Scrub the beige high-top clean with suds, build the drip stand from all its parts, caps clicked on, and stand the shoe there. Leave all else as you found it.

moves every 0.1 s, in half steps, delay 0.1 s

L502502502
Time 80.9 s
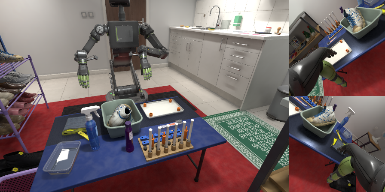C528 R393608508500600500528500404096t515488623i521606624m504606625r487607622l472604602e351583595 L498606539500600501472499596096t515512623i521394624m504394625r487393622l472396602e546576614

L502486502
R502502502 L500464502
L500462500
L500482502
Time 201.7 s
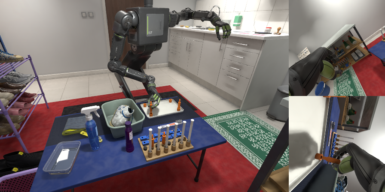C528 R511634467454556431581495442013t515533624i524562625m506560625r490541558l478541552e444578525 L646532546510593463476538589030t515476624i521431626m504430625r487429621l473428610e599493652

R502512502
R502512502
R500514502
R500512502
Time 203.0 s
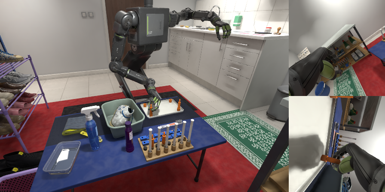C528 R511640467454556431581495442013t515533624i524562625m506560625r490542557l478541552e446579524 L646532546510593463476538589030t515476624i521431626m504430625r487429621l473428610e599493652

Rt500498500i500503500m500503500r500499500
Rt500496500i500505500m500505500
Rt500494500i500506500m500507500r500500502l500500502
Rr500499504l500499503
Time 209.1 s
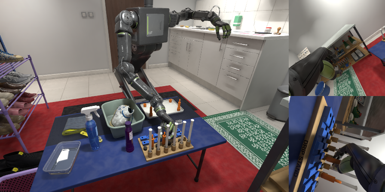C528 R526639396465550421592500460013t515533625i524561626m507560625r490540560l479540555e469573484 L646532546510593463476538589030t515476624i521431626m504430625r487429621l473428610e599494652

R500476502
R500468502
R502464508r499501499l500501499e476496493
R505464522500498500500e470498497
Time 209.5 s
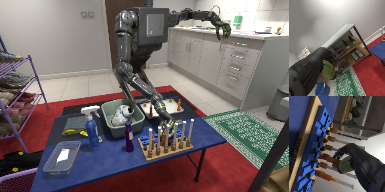C528 R526634396465550421592500460012t515533624i524561626m507560625r491541558l479541553e466573485 L646532546510593463476538589030t515476624i521431626m504430625r487429621l473428610e599494652

R508472550500492500500e467504514
R516486583500488500500e463510530
R523498605498484500500
R526502613498484500500
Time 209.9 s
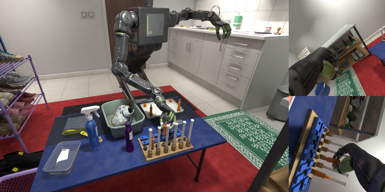C528 R528629407469551419594500465012t514533624i524561626m507560625r490542557l478542552e458574488 L646532546510593463476538589030t515476624i521431626m504430625r487429621l473428610e599493652

R526502617500484502500
R526500617500482502500
R526500615498482500500
R526502615498484500500
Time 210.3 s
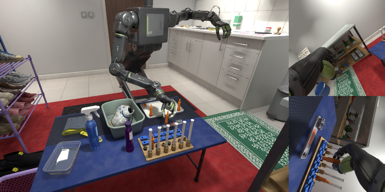C528 R534628431480550416597500477012t514533624i524561626m507560625r490542557l478542552e451577499 L646532546510593463476538589030t515476624i521431626m504430625r487429621l473428610e599494652

R526502615500484500500e488504537
R526502615500484500500
R524502615500484500500
R524502615500482500500
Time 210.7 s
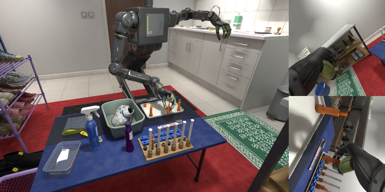C528 R541628459492550414600500491012t514533624i524561626m507560625r490542557l478542552e448579511 L646532546510593463476538589030t515476624i521431626m504430625r487429621l473428610e599493652

R526502615500482500500
R526502613500484500500
R526502615500484500500
R524502615500482500500
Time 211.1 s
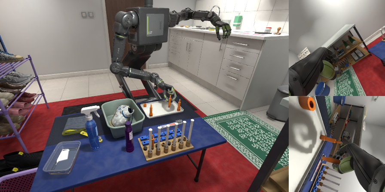C528 R546628481502550413600500502012t514533624i524561626m507560625r490542557l478542552e448580519 L646532546510593463476538589030t515476624i521431626m504430625r487429621l473428610e599493652

R524502611500482500500e507502530
R523502605500484500500e511502527
R519504593500486500500t502506498i499495498r500501500
R516504575500490500500
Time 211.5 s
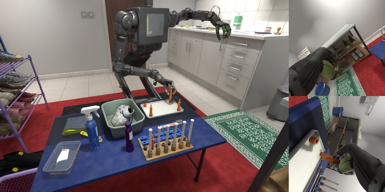C528 R551628505513550414599500515012t514533624i524561626m507560625r490542557l478542552e451580527 L646532546510593463476538589030t515476624i521431626m504430625r487429621l473428610e599494652

R513510551500492500500
R505522528
R503524512
hold
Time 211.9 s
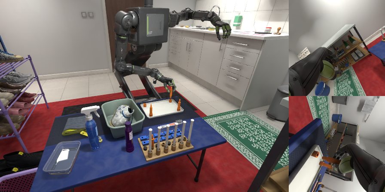C528 R554630517518550415598500521013t515532624i524561625m507560625r490542558l478542552e453580531 L646532546510593463476538589030t515476624i521431626m504430625r487429621l473428610e599494652

hold
R500502500
hold
hold
hold
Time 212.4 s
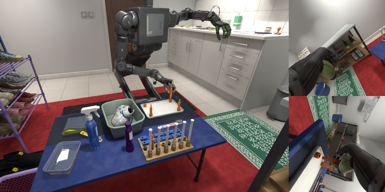C528 R554631517518550415598500521013t515532624i524560625m507560625r490542558l478542552e454580531 L646532546510593463476538589030t515476624i521431626m504430625r487429621l473428610e599494652

R500504502
R500506502
hold
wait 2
R500504500502500498500
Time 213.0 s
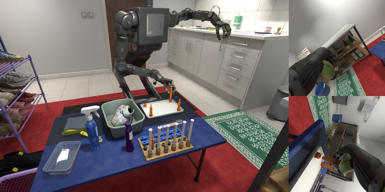C528 R554632517518550415598500521013t515532624i524560625m507560625r490542558l478542552e454580531 L646532546510593463476538589030t515476624i521431626m504430625r487429621l473428610e599494652

R500506500506500496500
R500510500508500496500
R500512502
R500514502
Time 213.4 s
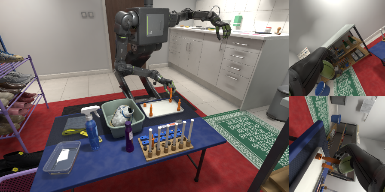C528 R554634517520553417598496521013t515532624i524560625m507560625r490542558l478542552e454580530 L646532546510593463476538589030t515476624i521431626m504430625r487429621l473428610e599494652

R500514502
R500514502
R500514502
R500514502
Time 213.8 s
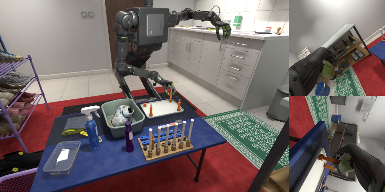C528 R554636517520553417598496521013t515532624i524560625m507560625r490542558l478542552e454580530 L646532546510593463476538589030t515476624i521431626m504430625r487429621l473428610e599494652

R500514502
R500514502
R500512502
R500512500t500507499i500496499
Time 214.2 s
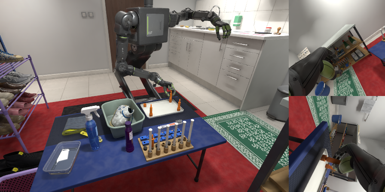C528 R554639517519553417598496521013t515532624i524560625m507560625r490542558l478542552e456581530 L646532546510593463476538589030t515476624i521431626m504430625r487429621l473428610e599494652

R500510500
hold
hold
Rt501506498
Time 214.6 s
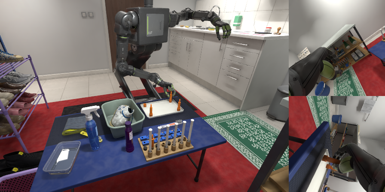C528 R554640517520553417598496521013t515532625i524561625m507560625r490542558l478542552e456581529 L646532546510593463476538589030t515476624i521431626m504430625r487429621l473428610e599494652

Rt500503499i499498499m500499499
Rt500499500i500501500m500501500
Rt500497500i500503500m500503500
Rt500496500i500505500m500505500
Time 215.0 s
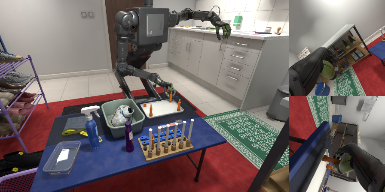C528 R554640517519553417598496521016t515531625i524562625m507561625r490542558l478542552e456581529 L646532546510593463476538589030t515476624i521431626m504430625r487429621l473428610e599494652

Rt500493500i500508500m500508500r500500502l500499502
Ri500505500r500500504l500498504
Rt500497500r500498506l500500503
Rl500500503
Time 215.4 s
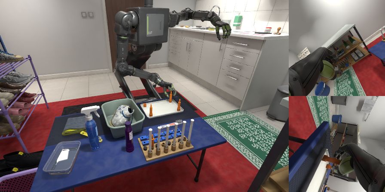C528 R554640517519553417598496521029t514525625i524569625m507569625r490542561l478540555e456581529 L646532546510593463476538589030t515476624i521431626m504430625r487429621l473428610e599494652

Rr500498503
Rr500500502l500500502
R500492506r500500502
R498476510
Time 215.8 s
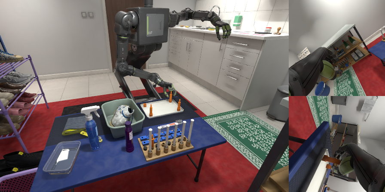C528 R554639517520553417598496521029t514524625i524569625m507569625r490540565l478540558e456581530 L646532546510593463476538589030t515476624i521431626m504430625r487429621l473428610e599494652

R497460512
R497448514l501499501
R494442504
R491442488498504500500
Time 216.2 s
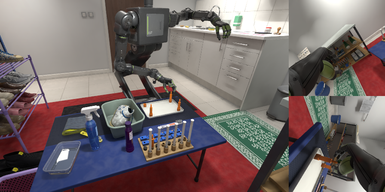C528 R553629519520553418598496521029t514524625i524569625m507569625r490540566l478540559e452580532 L646532546510593463476538589030t515476624i521431626m504430625r487429621l473428610e599494652

R484442459498508500500l500499501
R476440429498512500500
R471454409498514500500e470496461
R469474397498516502500l501500500e478498453
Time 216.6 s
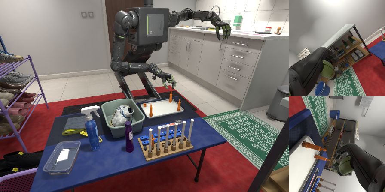C528 R548616505513553416599497513029t514524625i524569625m507569625r490540566l478539560e444578529 L646532546510593463476538589030t515476624i521431626m504430625r487429621l473428610e599494652

R469490391498518502500e482496451
R467498392498518500500e484496451
R466500390498518500500
R466502390498518500500
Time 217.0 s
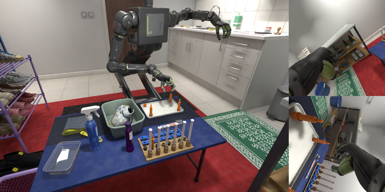C528 R540614480501552415600498500029t514524625i524569625m507569625r490540566l479539559e441577519 L646532546510593463476538589030t515476624i521431626m504430625r487429621l473428610e599494652

R466500390498518502500
R466502390500518502500
R466500390500518500500
R467500392498518500500
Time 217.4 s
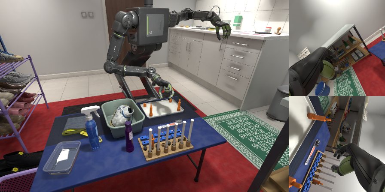C528 R532614456489552415599498486029t514524625i524569625m507569625r490540566l479539559e439576509 L646532546510593463476538589030t515476624i521431626m504430625r487429621l473428610e599494652

R467500392498518502500e501488444
R466502390498516502500
R466502388498516502500
R466502390500518500500
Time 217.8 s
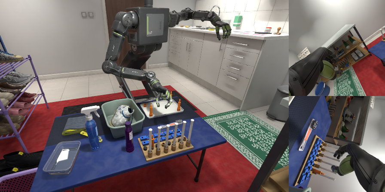C528 R526614434479551416597499476029t514524625i524569625m507569625r490540566l479539559e440574501 L646532546510593463476538589030t515476624i521431626m504430625r487429621l473428610e599493652

R467520398500516500500
R471548407498514502500
R474572417498514502500
R476582427500512500500
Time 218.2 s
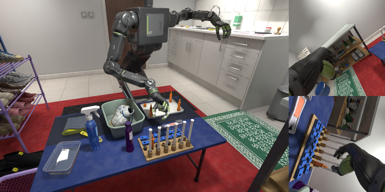C528 R518623410467550420593500462029t514524625i524569625m507569625r490540566l479539559e447574492 L646532546510593463476538589030t515476624i521431626m504430625r487429621l473428610e599493652

R486562455500506500500
R495528484500502500500
hold
hold
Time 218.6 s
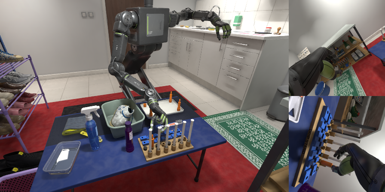C528 R515631403465550421591500459029t514524625i524569625m507569625r490540566l479539559e453575491 L646532546510593463476538589030t515476624i521431626m504430625r487429621l473428610e599493652

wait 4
R500498502
hold
R500500502
hold
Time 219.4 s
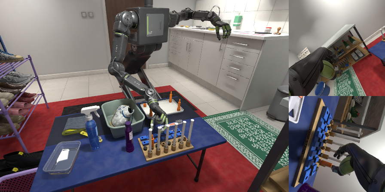C528 R516631403465550421591500460029t514524625i524569625m507569625r490540566l479539559e453575491 L646532546510593463476538589030t515476624i521431626m504430625r487429621l473428610e599493652

R498504496
R489516481
R482524465
R482526463
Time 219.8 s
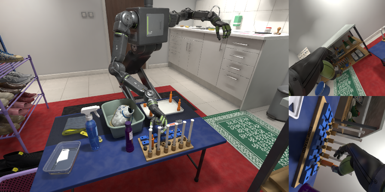C528 R514634399465550421591500460029t514524625i524569625m507569625r490540566l479539559e454574489 L646532546510593463476538589030t515476624i521431626m504430625r487429621l473428610e599493652

R484522467
R487518475
R491512480
R493510488
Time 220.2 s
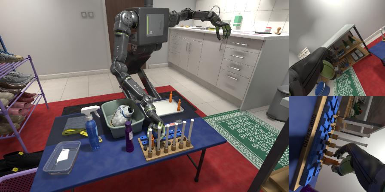C528 R511638393465550421591500460029t514524625i524569625m507569625r490540566l479539559e458573486 L646532546510593463476538589030t515476624i521431626m504430625r487429621l473428610e599493652

R496506492
hold
R498500500
hold
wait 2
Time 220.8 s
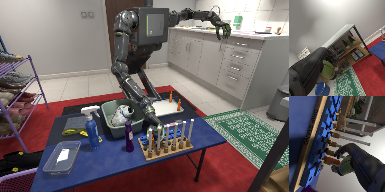C528 R510639391465550421591500460029t514524625i524569625m507569625r490540566l479539559e459573485 L646532546510593463476538589030t515476624i521431626m504430625r487429621l473428610e599493652

hold
hold
R500498502
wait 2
Rt501504500i499498500m500498500
Rt501510500i500491500m500491500
Rt501506499i499498500m500498500r500500499l500500499
Rt500505500i500495500m500495500r500500501l500500501
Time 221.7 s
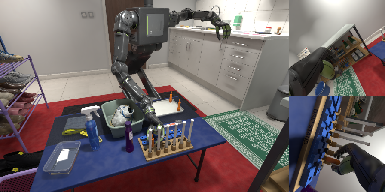C528 R510639391465550421591500460018t515531625i524564626m507564625r490540566l479539559e459573485 L646532546510593463476538589030t515476624i521431626m504430625r487429621l473428610e599493652

Rt500504500i500495500m500495500
hold
Rt500502499i500499499m500499499r500500499
Rt500507498i499498499m499499499r500500498l500500498
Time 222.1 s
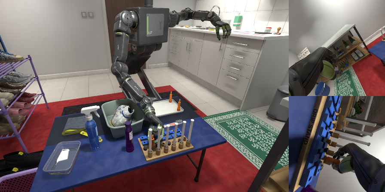C528 R510639391465550421591500460014t515532625i524561626m507561626r490540567l479539560e459573485 L646532546510593463476538589030t515476624i521431626m504430625r487429621l473428610e599493652

Rt501509497i499497499m499498499r500500497l501500497
Ri499496499m500497499r500500497
Ri499495499m500496499r500500497l501500497
Rr500500497
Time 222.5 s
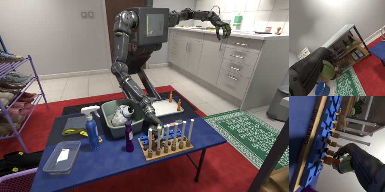C528 R510639391465550421591500460013t515534624i524562626m506561625r490540564l479539557e459573485 L646532546510593463476538589030t515476624i521431626m504430625r487429621l473428610e599493652

Rr500500497l500500498
Rr500500497l500500498
R500492502
R500484502r500501498l500501498
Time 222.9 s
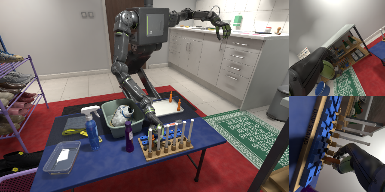C528 R510639391465550421591500460013t515533624i524562626m506561626r490540560l479539555e459573485 L646532546510593463476538589030t515476624i521431626m504430625r487429621l473428610e599493652

R498474502498500500500
R500468502
R500456506t500507498r500501499l500501499e469488489
R499444514
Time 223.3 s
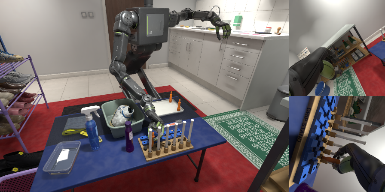C528 R510634391465550421591500460013t515533624i524562626m506561626r490541559l479540553e455572485 L646532546510593463476538589030t515476624i521431626m504430625r487429621l473428610e599493652

R496432534500498500500
R497420556500496500500
R496420576500496500500
R494430588500496500500
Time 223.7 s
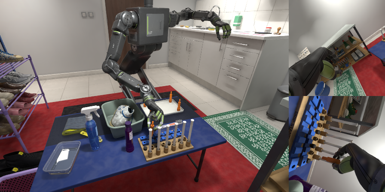C528 R509619398466550420592500461013t515533624i524561626m506561626r490541558l478541552e443569485 L646532546510593463476538589030t515476624i521431626m504430625r487429621l473428610e599493652

R491454603498496500500e445488527
R492482613498494502500e454494540
R490498621498494502500e461500552
R490502623500494500500
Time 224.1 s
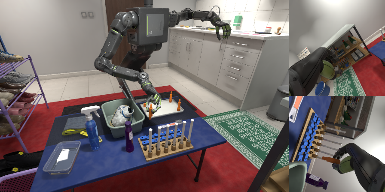C528 R507609423470550419594500466013t515533624i524561626m506561626r490541558l478541552e428567496 L646532546510593463476538589030t515476624i521431626m504430625r487429621l473428610e599494652

R492504623500494500500
R492502621498494500500
R490502621498494500500
R490502621500494500500e475490557
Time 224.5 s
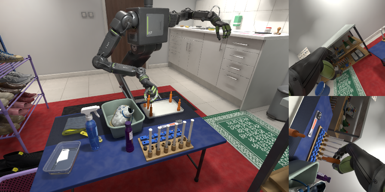C528 R506609446474550417595500470013t515533624i524561626m506561626r490541558l478541552e422567507 L646532546510593463476538589030t515476624i521431626m504430625r487429621l473428610e599494652

R490502621500494500500e479488555
R490504623500494500500e481488559
R492514619500494502500e487490557
R491526611498496502500e492492550
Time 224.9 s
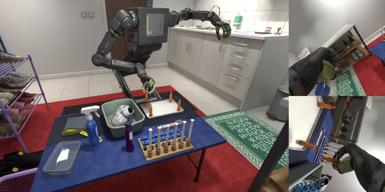C528 R504609472478550416597500474013t515533624i524561626m506561626r490541558l478541552e417564521 L646532546510593463476538589030t515476624i521431626m504430625r487429621l473428610e599494652

R491550595498496500500
R494572578500496500500
R495574562500496500500
R496564546
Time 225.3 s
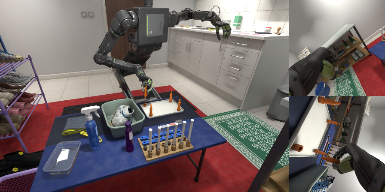C528 R502621494481550415598500478013t515533624i524561626m506561626r490541558l478541552e419565532 L646532546510593463476538589030t515476624i521431626m504430625r487429621l473428610e599494652

R497550528
R499540514
R500526506
R500512502
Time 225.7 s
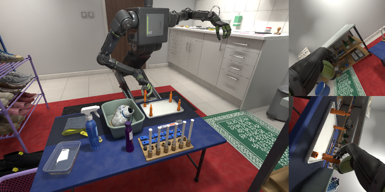C528 R501630500481549415598500478013t515533624i524561626m506561626r490541558l478541552e422567534 L646532546510593463476538589030t515476624i521431626m504430625r487429621l473428610e599494652

R500504502
hold
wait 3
R500504502
hold
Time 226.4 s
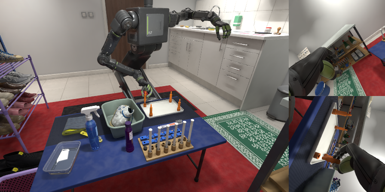C528 R501631500481550415598500478013t515533624i524561626m506561626r490541558l478541552e423567534 L646532546510593463476538589030t515476624i521431626m504430625r487429621l473428610e599494652

hold
hold
R498504502502498498500
R496506502504498494500
R496508500504500492500
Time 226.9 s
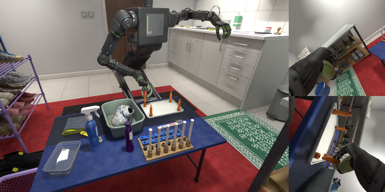C528 R501632500482550415598499479013t515533624i524561626m506561626r490541558l478541552e423567533 L646532546510593463476538589030t515476624i521431626m504430625r487429621l473428610e599494652

R496510500504500490500
R498512502
R498512502
R500512502t502507498i499495498m500497498r499501499
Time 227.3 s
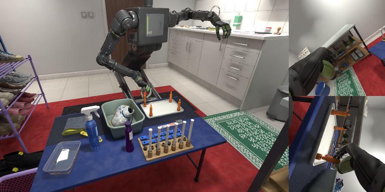C528 R501634500485553417598494479013t515533624i524561626m506561626r490541558l478541552e422567531 L646532546510593463476538589030t515476624i521431626m504430625r487429621l473428610e599494652

R500512502
R502512502
R502512500
R500514502
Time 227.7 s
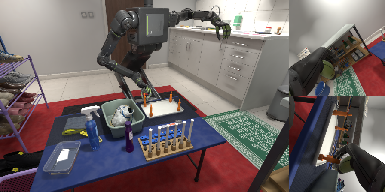C528 R501636500485553417598494479013t515533624i523561625m506560625r490542557l478541552e423567531 L646532546510593463476538589030t515476624i521431626m504430625r487429621l473428610e599494652

R500514502
R500514502
R500514502
R500512502
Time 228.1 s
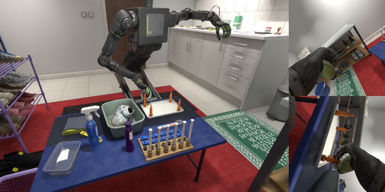C528 R501639500485553417598494479013t515533624i523561625m506560625r490542557l478541552e424569531 L646532546510593463476538589030t515476624i521431626m504430625r487429621l473428610e599494652

R500508502
hold
hold
Rt500504499i500497499m500499499
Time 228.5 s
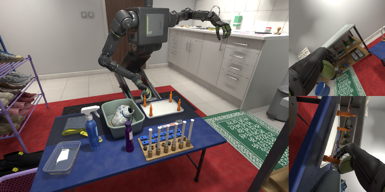C528 R501640500485553417598494479013t515533624i523561625m506560625r490542557l478541552e425569531 L646532546510593463476538589030t515476624i521431626m504430625r487429621l473428610e599494652

Rt500501500i500499500m500499500
Rt500498500i500502500m500502500
Rt500496500i500504500m500504500
Rt501493500i500507500m500507500r500499502l500500501
